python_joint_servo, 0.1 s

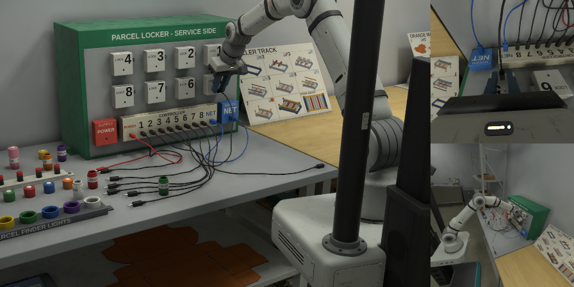R joints -10 37 79 4 36 -8, 772 137 188, 46 12 -88, -26 96 0, 21. Torso joints 448. Base. Camera -940 721 618, 90 -30 -33, -31 -95 2
arm.servo_j([-0.178, 0.646, 1.384, 0.068, 0.621, -0.135])
arm.gripper.move(0.021)
torso.move(0.448)
base.move(0.000, 0.000, 0.000)

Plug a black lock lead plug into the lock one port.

arm.servo_j([-0.177, 0.629, 1.399, 0.069, 0.623, -0.135])
